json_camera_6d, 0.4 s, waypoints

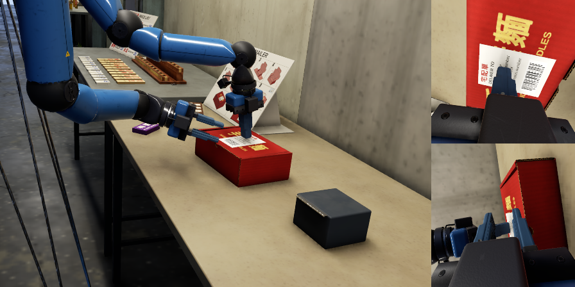R 3 -31 1262, 94 31 10, -33 93 18, 30. L 87 -30 1348, 7 91 40, -87 25 -42, 0. Base. Camera 503, 8 -94 -32
{"right": {"position": [0.003, -0.031, 1.262], "rotation": [0.034, 0.200, -0.979, -0.328, 0.928, 0.178], "gripper": 0.030}, "left": {"position": [0.087, -0.030, 1.348], "rotation": [0.486, 0.321, -0.813, -0.871, 0.254, -0.421], "gripper": 0.000}, "base": [0.000, 0.000, 0.000]}

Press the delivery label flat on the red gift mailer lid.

{"right": {"position": [0.003, -0.016, 1.189], "rotation": [0.041, 0.141, -0.989, -0.470, 0.877, 0.106], "gripper": 0.061}, "left": {"position": [0.069, -0.015, 1.344], "rotation": [0.487, 0.321, -0.812, -0.871, 0.254, -0.421], "gripper": 0.000}, "base": [0.000, 0.000, 0.000]}
